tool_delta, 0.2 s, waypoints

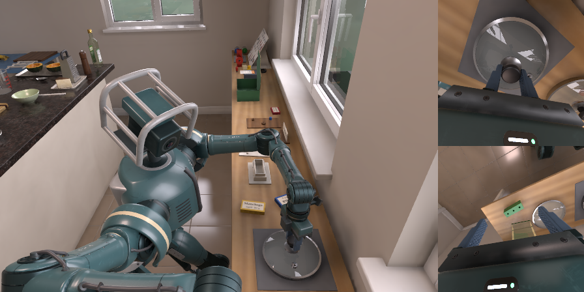R -16 581 217, 0 100 0, 22 0 98, 110. L 210 780 633, 0 100 0, 30 0 -95, 36. Base. Camera 859, -2 54 84, 100 4 0

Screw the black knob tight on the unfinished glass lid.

R500500500 L499501502501499559492
